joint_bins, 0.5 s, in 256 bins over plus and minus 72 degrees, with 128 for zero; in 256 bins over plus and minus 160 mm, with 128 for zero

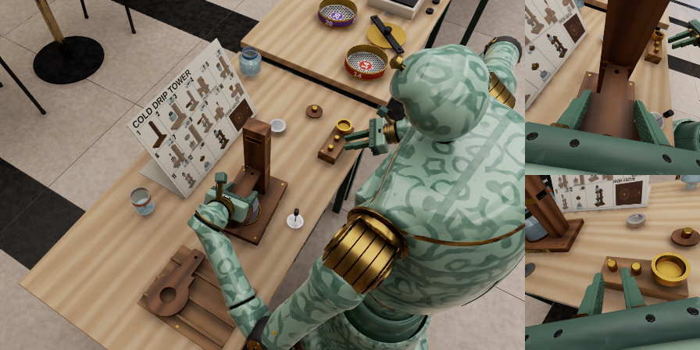R joints 36 78 -93 130 -46 -40 -62, 349 -232 83, 73 47 -50, 54 -84 -1, 25. L joints 16 33 -12 112 -127 86 -75, 452 149 149, 24 -79 -57, -96 -29 0, 63. Torso joints 295. Base. Camera 16 566 1144, 36 -41 -84, -75 -66 0

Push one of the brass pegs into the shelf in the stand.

134 114 127 117 138 128 122 59 135 119 120 126 117 128 135 114 127 128 128 128
